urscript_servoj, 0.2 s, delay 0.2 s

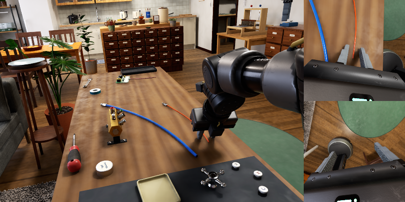R joints -24 135 35 112 -75 37 140, 434 -415 298, 0 0 -100, 0 -100 0, 110. L joints 76 56 -89 107 -48 -7 81, 553 262 17, 32 -44 -84, -81 -59 0, 30. Torso joints 669. Camera 356 834 379, 52 -77 -38, -84 -54 -6
servoj([-0.4197, 2.3493, 0.6024, 1.9565, -1.3023, 0.6517, 2.4461]) # right
rq_move(0) # right
servoj([1.3195, 0.9710, -1.5614, 1.8597, -0.8353, -0.1244, 1.4124]) # left
rq_move(184) # left
set_torso([0.669])

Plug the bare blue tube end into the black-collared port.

servoj([-0.4212, 2.3482, 0.6022, 1.9572, -1.3011, 0.6498, 2.4468]) # right
servoj([1.4420, 0.9092, -1.5690, 1.8478, -1.0486, -0.0993, 1.5774]) # left
set_torso([0.670])
